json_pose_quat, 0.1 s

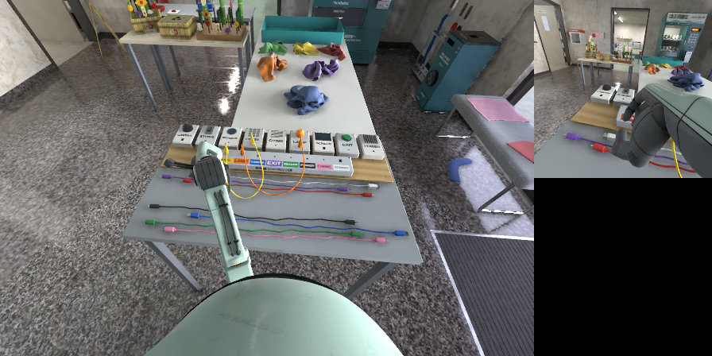R 609 314 94, 18 53 -83, 98 -9 16, 9, tips 23 36 129, 24 76 130, 8 53 89, -13 48 79. Base. Camera 106 9 678, 63 7 -77, 11 -99 0
{"arm": {"position": [0.609, 0.314, 0.094], "rotation": [0.136, -0.690, -0.662, -0.260], "gripper": 0.009, "thumb": [0.023, 0.036, 0.129], "index": [0.024, 0.076, 0.130], "middle": [0.008, 0.053, 0.089], "ring": [-0.013, 0.048, 0.079]}, "base": [0.000, 0.000, 0.000]}

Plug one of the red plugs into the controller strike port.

{"arm": {"position": [0.601, 0.333, 0.056], "rotation": [0.136, -0.690, -0.662, -0.261], "thumb": [0.023, 0.036, 0.128], "middle": [0.008, 0.053, 0.090]}}
